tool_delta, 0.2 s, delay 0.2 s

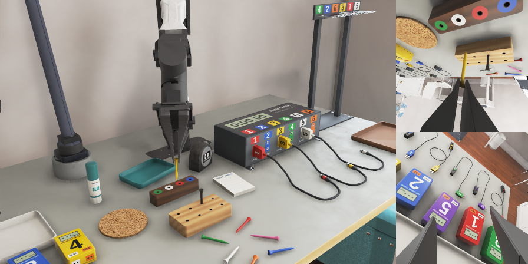R -398 347 509, 58 52 -62, -25 -61 -75, 75. L -54 350 749, 2 73 -68, 100 0 3, 8. Camera 462, -1 36 93, 100 2 0

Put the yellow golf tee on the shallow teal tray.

L554464447503506504495
